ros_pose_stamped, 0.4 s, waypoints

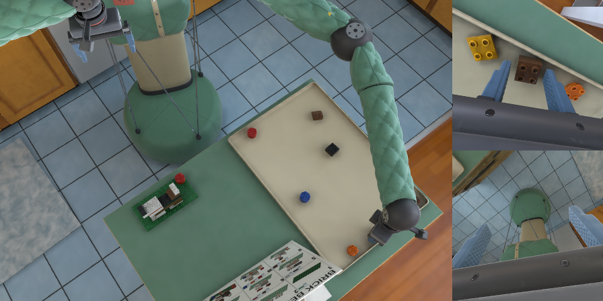R 490 -81 450, 0 0 -100, 0 -100 0, 110. L 1002 548 30, 0 -1 -100, 61 -79 0, 47. Camera 1204 79 1335, -40 7 -91, 22 97 -3
right_pose: {position: {x: 0.4898, y: -0.0809, z: 0.4495}, orientation: {x: 1.000, y: 0.000, z: 0.002, w: 0.001}}
right_gripper: {position: 0.1100}
left_pose: {position: {x: 1.0017, y: 0.5483, z: 0.0302}, orientation: {x: 0.946, y: 0.323, z: -0.002, w: 0.002}}
left_gripper: {position: 0.0466}

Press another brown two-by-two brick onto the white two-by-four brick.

right_pose: {position: {x: 0.4897, y: -0.0809, z: 0.4496}, orientation: {x: 1.000, y: 0.000, z: 0.002, w: 0.001}}
left_pose: {position: {x: 1.0016, y: 0.5478, z: 0.0231}, orientation: {x: 0.946, y: 0.323, z: -0.001, w: 0.003}}
